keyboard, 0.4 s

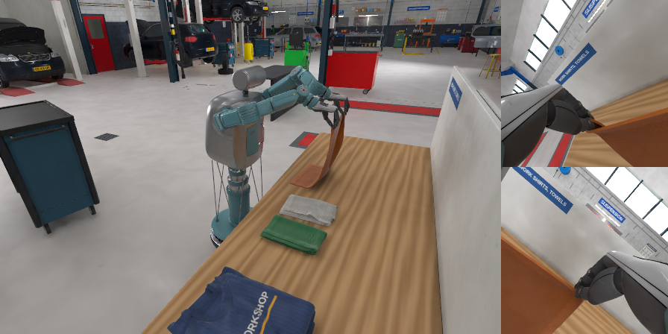R 396 450 1310, 35 93 -9, 83 -35 -44, 0, tips 14 40 124, 21 48 125, 3 46 125. L 509 450 1526, 38 93 1, -93 38 -2, 0, tips 16 -42 125, 22 -49 125, 8 -50 125. Base. Camera 1623, -1 45 89, 100 3 0

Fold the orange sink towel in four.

R> d28 f45 s15 i1 j2 L> d29 f45 s15 e3
